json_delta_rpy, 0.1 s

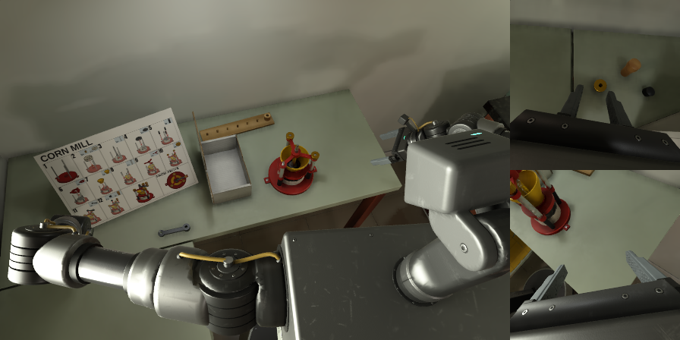R 586 -260 136, 31 54 -79, 87 -50 0, 108. L 302 817 48, 3 65 -76, 100 -5 0, 43. Base. Camera -38 243 1128, 49 -6 -87, -7 -100 2

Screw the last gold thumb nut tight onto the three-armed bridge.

{"left": {"position": {"x": 1.5, "y": 2.3, "z": -3.0}, "grip": 0.40}}
